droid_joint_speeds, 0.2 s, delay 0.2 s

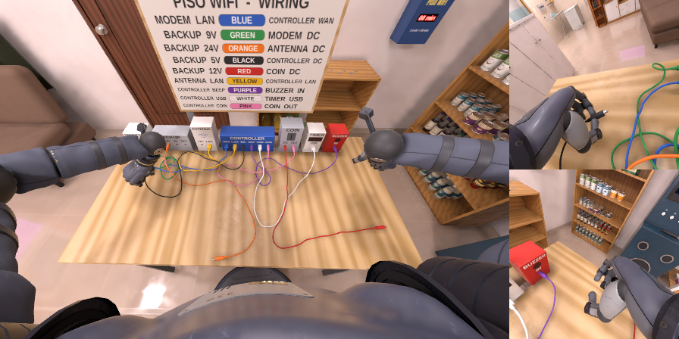R joints 107 77 -125 128 -137 90 -32, 449 -420 157, 34 4 -94, 10 -99 0, 12, tips 17 28 106, 18 66 108, 7 43 74, -10 40 66, -22 39 60. L joints 81 46 -109 88 -118 98 -14, 530 384 52, 18 9 -98, 40 -92 -1, 1, tips 18 -35 106, 19 -56 108, 6 -45 63, -10 -43 56, -22 -42 51. Torso joints 715. Base. Head -6 54. Camera 122 -7 617, 58 -6 -81, -11 -99 0

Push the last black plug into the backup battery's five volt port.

[0.00, 0.00, 0.00, 0.00, 0.00, 0.01, 0.00, 0.87, 0.000, 0.000, 0.000, 0.000, 0.000, 0.000, 0.000, 0.000, 0.000, 0.000, 0.000, 0.000, 0.000, 0.000, 0.000, 0.05, -0.31, -0.13, -0.11, -0.31, -0.05, -0.25, 1.00, 0.000, 0.000, 0.000, 0.000, 0.000, 0.000, 0.000, 0.000, 0.000, 0.000, 0.000, 0.000, 0.000, 0.000, 0.000, 0.000, 0.000, 0.000, 0.00, 0.00, 0.00]
